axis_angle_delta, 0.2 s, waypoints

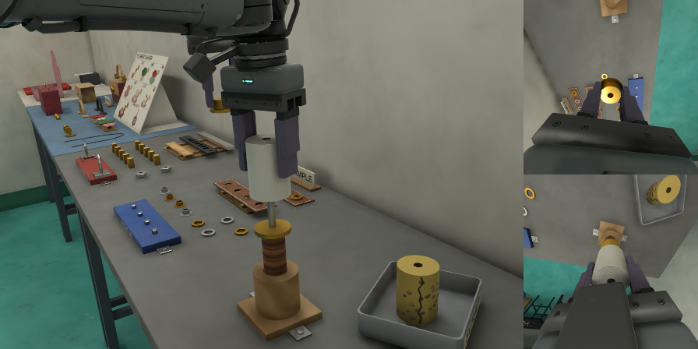R 303 -57 227, 0 0 -100, 46 -89 0, 53. L 321 143 281, 0 0 -100, -97 23 0, 34. Base. Camera 67 -605 417, 36 87 -33, 91 -41 -7

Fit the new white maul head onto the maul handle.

right position: 0.0 0.0 -3.0; rotation: 0.74 -0.59 0.31 0.4; gripper: 4.2
left position: 0.0 0.0 0.0; gripper: 2.4
base: 0.0 0.0 0.0
